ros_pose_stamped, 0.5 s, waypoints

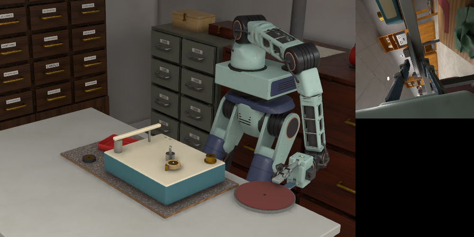R 398 458 6, 98 18 2, 2 0 -100, 35. Base. Camera 1704 1394 828, -64 -68 -36, -73 68 2
pose: {position: {x: 0.3979, y: 0.4579, z: 0.0056}, orientation: {x: -0.538, y: 0.448, z: -0.456, w: 0.549}}
gripper: {position: 0.0349}
base: {forward: 0.0000, left: 0.0000, turn_left: 0.000}

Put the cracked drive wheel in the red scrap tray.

pose: {position: {x: 0.3687, y: 0.4525, z: 0.0057}, orientation: {x: -0.540, y: 0.448, z: -0.457, w: 0.547}}
base: {forward: 0.0000, left: -0.0001, turn_left: 0.000}
